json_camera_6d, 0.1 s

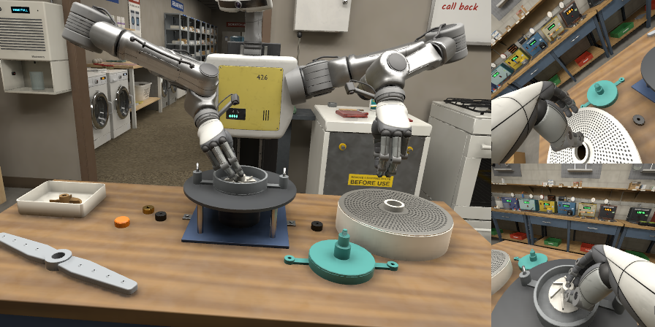R -21 21 884, 47 87 10, -10 17 -98, 13, tips 16 33 133, 25 62 134, 7 64 136, -11 46 61. L 307 7 827, -4 95 31, 6 -31 95, 39, tips 14 -23 134, 26 -78 135, 7 -78 135, -11 -43 71. Base. Camera 1245, 4 -95 -31
{"right": {"position": [-0.021, 0.021, 0.884], "rotation": [0.875, -0.456, -0.164, -0.097, 0.166, -0.981], "gripper": 0.013, "thumb": [0.016, 0.033, 0.133], "index": [0.025, 0.062, 0.134], "middle": [0.007, 0.064, 0.136], "ring": [-0.011, 0.046, 0.061]}, "left": {"position": [0.307, 0.007, 0.827], "rotation": [-0.998, -0.053, 0.043, 0.057, -0.311, 0.949], "gripper": 0.039, "thumb": [0.014, -0.023, 0.134], "index": [0.026, -0.078, 0.135], "middle": [0.007, -0.078, 0.135], "ring": [-0.011, -0.043, 0.071]}, "base": [0.000, 0.000, 0.000]}

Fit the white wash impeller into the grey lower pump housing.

{"right": {"position": [-0.021, 0.021, 0.884], "rotation": [0.875, -0.455, -0.164, -0.097, 0.167, -0.981], "gripper": 0.043, "thumb": [0.014, 0.019, 0.134], "index": [0.026, 0.082, 0.135], "middle": [0.007, 0.082, 0.135], "ring": [-0.011, 0.045, 0.068]}, "left": {"position": [0.307, 0.007, 0.827], "rotation": [-0.998, -0.053, 0.043, 0.057, -0.311, 0.949], "gripper": 0.039, "thumb": [0.014, -0.024, 0.134], "index": [0.026, -0.078, 0.135], "middle": [0.007, -0.078, 0.135], "ring": [-0.010, -0.043, 0.071]}, "base": [0.000, 0.000, 0.000]}
